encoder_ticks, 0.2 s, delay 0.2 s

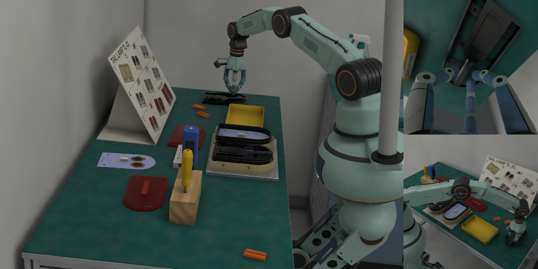R joints 54 65 46 7 65 32, 381 -559 53, 0 0 -100, 3 -100 0, 21, tips 0 -33 147, 10 6 146, -10 6 146. Torso joints 275. Base. Camera 321 1789 871, 7 -91 -40, -99 -10 6
2663,2784,2570,2128,2790,2407,21,0,-33,147,10,6,146,-10,6,146,275,0,0,2048

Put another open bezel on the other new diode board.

2660,2814,2562,2129,2768,2408,21,0,-33,147,10,6,146,-10,6,146,275,0,0,2048
